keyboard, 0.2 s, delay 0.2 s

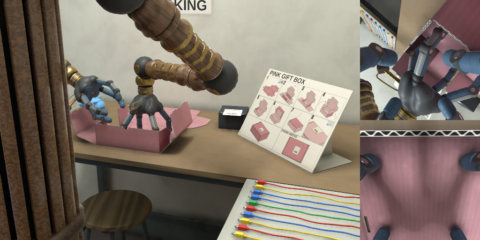R -137 605 1591, 0 100 0, -41 0 91, 150, tips 0 -84 179, 85 0 179, 0 86 179, -84 0 179. L -267 483 1588, 77 47 -42, -42 88 23, 90, tips 0 55 179, 55 0 179, 0 -54 179, -54 0 179. Base. Camera 626, 0 32 95, 100 1 0

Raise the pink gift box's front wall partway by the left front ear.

R> x1 index 0 1 0 L> d5 r22 w25 k7 q6 j2 x29 thumb 0 -8 0 index -6 0 0 middle 0 5 0 ring 6 0 0
